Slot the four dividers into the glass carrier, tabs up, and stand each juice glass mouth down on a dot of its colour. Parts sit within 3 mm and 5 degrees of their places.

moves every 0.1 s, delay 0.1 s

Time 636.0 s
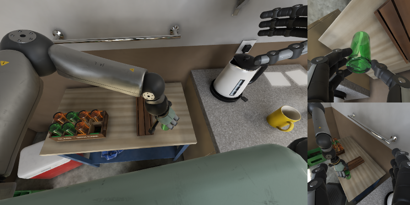C556 R567540321421544543545493589126t500425645i523574647m500574647r477574647e632526209 L512636318525594523424504564045t500532644i523479646m500469647r477481646e426543310

L446486498e444487484
L446489497
L445488497
L445489497
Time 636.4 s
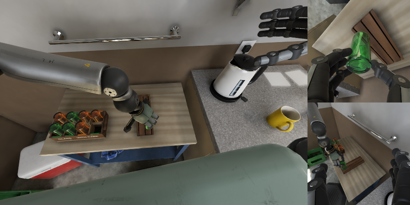C556 R567540321421544543545493589126t500425645i523574647m500574647r477574647e632526209 L488631317524594524424504564045t500532644i523479646m500469647r477481646e402539301

L444490497
L444491497e448495459
L445491497e452495455
L444492498e455500451
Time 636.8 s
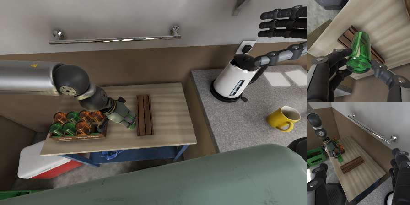C556 R567541321421544543545493589126t500425645i523574647m500574647r477574647e633526209 L465628316524594524424504564045t500532644i523479646m500469647r477481646e379538283

L445494497e459501448
L445494497
L445495497
L445497497
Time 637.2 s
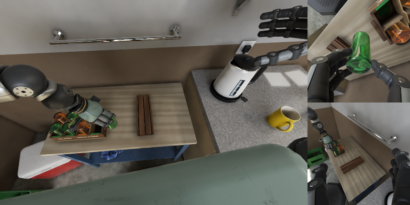C556 R567540321421544543545493589126t500425645i523574647m500574647r477574647e633526209 L444626316524594524424504564045t500532644i523479646m500469647r477481646e366538266

L446500497499499500500
L458504498
L470507499500500500500
L485506499
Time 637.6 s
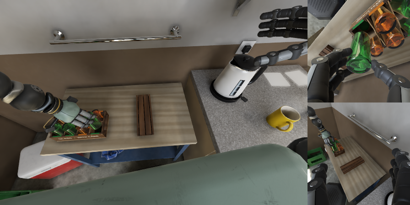C556 R567540322421544543545493589126t500425645i523574647m500574647r477574647e633526210 L422627315525594523423504564045t500532644i523479646m500469647r477481646e358544244

hold
L500499499
hold
hold
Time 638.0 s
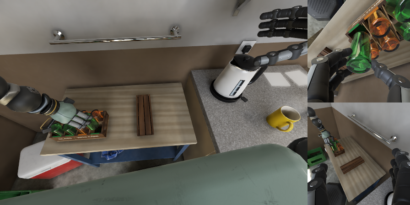C556 R567540322421544543545493589126t500425645i523574647m500574647r477574647e633526210 L421628315525594523423504564045t500532644i523479646m500469647r477481646e357544243

hold
L501510499
L502522500499500499500e501503507
L502529500
L501531499
